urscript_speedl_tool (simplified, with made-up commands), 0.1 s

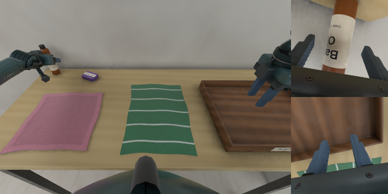R 349 298 300, 0 100 0, -3 0 -100, 38. L -509 365 637, -22 51 83, -97 0 -25, 84. Base. Head 0 45. Camera 446, 0 70 71, 100 0 0

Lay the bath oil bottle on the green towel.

right: speedl(in_tool([0.000, 0.000, 0.000, 0.00, 0.00, 0.00]), a=5)
right: rq_move(167)
left: speedl(in_tool([-0.005, 0.001, 0.009, 0.00, 0.00, 0.00]), a=5)
left: rq_move(60)
set_base([0.000, 0.000, 0.00])
set_head([0.00, 0.00])
